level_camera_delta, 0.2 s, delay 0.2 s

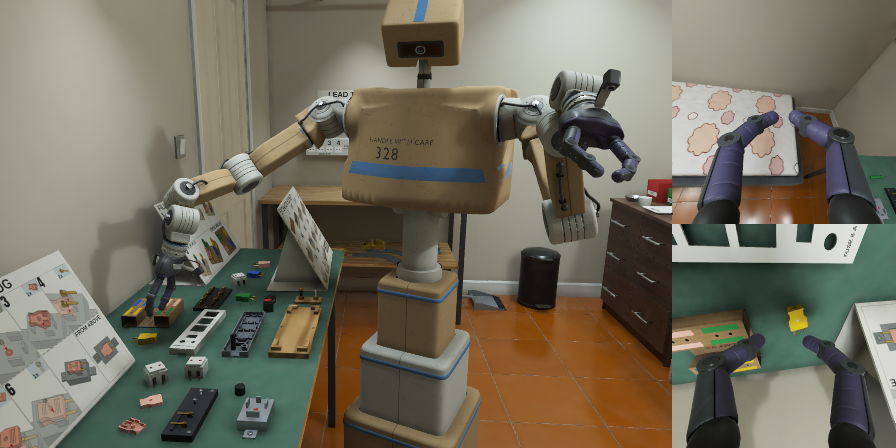R -452 510 1198, -31 94 -12, -12 -16 -98, 44, tips 0 -31 146, 0 30 147. L 360 94 677, -18 44 -88, -97 -22 9, 11, tips 0 14 146, 0 -14 146. Base. Camera 587, 0 24 97, 100 0 0

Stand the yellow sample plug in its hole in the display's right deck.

R501508478515474518499t500500500i500500501 L500500500500500500501t500500500i500500500 B500500500
